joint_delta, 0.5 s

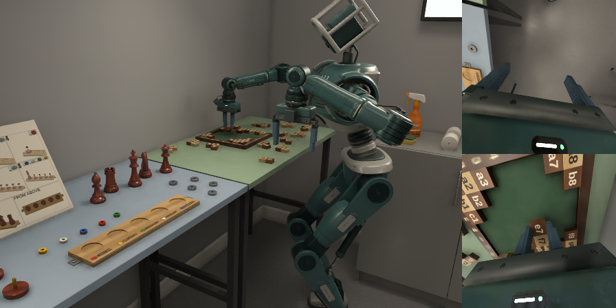R joints 90 57 -98 85 -90 82 -34, 505 -360 864, 0 0 -100, 88 -47 0, 28. L joints 117 102 -91 125 -80 114 -95, 265 438 1012, 0 1 -100, -86 50 0, 110. Torso joints 343. Base. Camera 406 1660 1373, 4 -95 -31, -100 -5 2

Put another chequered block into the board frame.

R497480490388513490421489 L502498503498503504501500 T498 B500500500
